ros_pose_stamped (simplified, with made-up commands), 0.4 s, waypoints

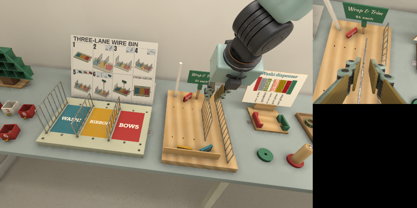R 655 -69 167, 31 -28 -91, -67 -74 0, 22. Camera 373 439 603, 57 -46 -68, -59 -80 6
pose: {position: {x: 0.6549, y: -0.0691, z: 0.1673}, orientation: {x: 0.911, y: -0.352, z: 0.201, w: 0.078}}
gripper: {position: 0.0220}

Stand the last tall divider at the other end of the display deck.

pose: {position: {x: 0.6551, y: -0.0688, z: 0.1275}, orientation: {x: 0.911, y: -0.353, z: 0.201, w: 0.078}}
